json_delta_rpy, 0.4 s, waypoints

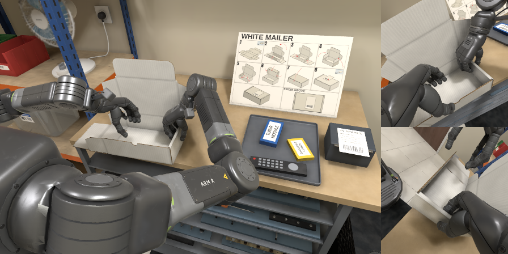R 504 -108 896, 3 -6 -100, -13 99 -6, 11, tips 15 32 124, 19 58 124, 5 57 125, -12 56 122, -27 55 109. L 425 14 984, 4 -25 -97, -100 3 -5, 57, tips 15 -12 124, 21 -83 125, 4 -84 125, -13 -85 121, -27 -83 111. Base. Camera -97 -415 1470, 72 31 -62, 34 -94 -7

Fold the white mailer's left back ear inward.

{"right": {"position": {"x": -8.8, "y": 21.4, "z": 54.5}, "rotation": {"roll": 2.1, "pitch": 0.2, "yaw": -3.8}, "grip": 0.32, "thumb": {"thumb_x": 0.0, "thumb_y": -8.1, "thumb_z": 0.0}, "index": {"index_x": 2.2, "index_y": 12.7, "index_z": 0.7}, "middle": {"middle_x": -0.1, "middle_y": 12.3, "middle_z": 0.0}, "ring": {"ring_x": -0.1, "ring_y": 13.3, "ring_z": 0.0}, "little": {"little_x": -1.3, "little_y": 16.7, "little_z": 0.1}}, "left": {"position": {"x": 34.1, "y": 105.9, "z": -4.8}, "rotation": {"roll": -9.0, "pitch": 4.5, "yaw": 1.3}, "grip": 0.54, "thumb": {"thumb_x": 0.2, "thumb_y": -0.9, "thumb_z": 0.0}, "index": {"index_x": -0.1, "index_y": 1.9, "index_z": -0.3}, "middle": {"middle_x": 0.0, "middle_y": 2.6, "middle_z": 0.1}, "ring": {"ring_x": 0.0, "ring_y": 4.4, "ring_z": 0.0}, "little": {"little_x": -0.9, "little_y": -3.6, "little_z": -1.4}}, "base": {"forward": -0.1, "left": 0.6, "turn_left": 0.0}}
